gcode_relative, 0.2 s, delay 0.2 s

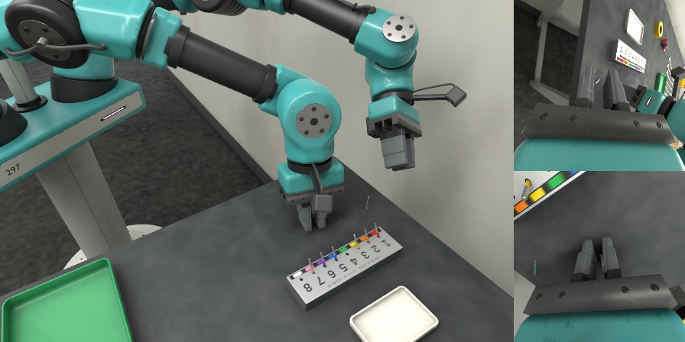R 820 27 16, 15 -15 -98, -67 -74 1, 13. L 912 172 75, 43 -69 -58, -35 -72 60, 17. Camera 995 -351 467, -46 62 -64, 83 56 -6

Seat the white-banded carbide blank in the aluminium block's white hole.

T1 G91 G1 X0.1 Y0.6 Z-0.6 A2.0 B2.1 C0.1 S13.0
T2 G91 G1 X0.0 Y-0.1 Z0.0
